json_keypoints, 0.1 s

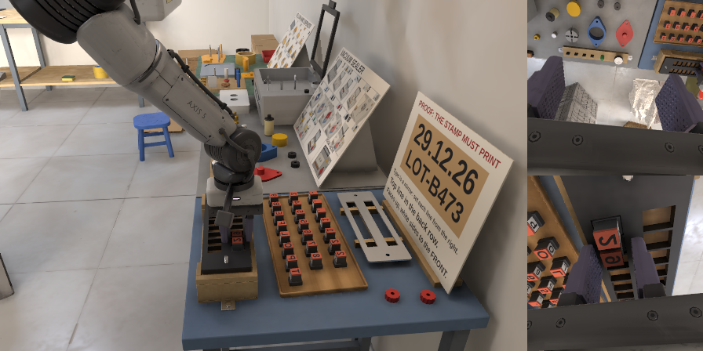R 243 -495 81, 0 0 -100, -100 -5 0, 33. L 444 -63 483, 0 0 -100, 0 -100 0, 94. Base. Camera 274 -1141 546, 3 88 -48, 100 -3 0
{"right": {"points": [243.3, -494.8, 201.4, 269.7, -493.2, 81.4, 216.8, -496.1, 81.4]}, "left": {"points": [444.3, -62.7, 602.7, 444.3, -119.7, 482.7, 444.3, -5.7, 482.7]}, "base": [0.0, 0.0, 0.000]}

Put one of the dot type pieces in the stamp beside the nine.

{"right": {"points": [243.3, -495.0, 208.4, 269.7, -493.2, 88.4, 216.8, -496.1, 88.4]}}
